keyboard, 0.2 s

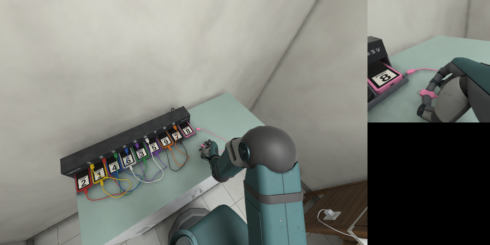R 109 744 350, -56 69 45, 62 -1 78, 1, tips 18 35 106, 19 58 108, 6 44 63. Base. Head 60 55. Camera 784, 0 82 57, 100 0 0

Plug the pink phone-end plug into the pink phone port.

> d9 r28 w10 i4 e3 j4 x1
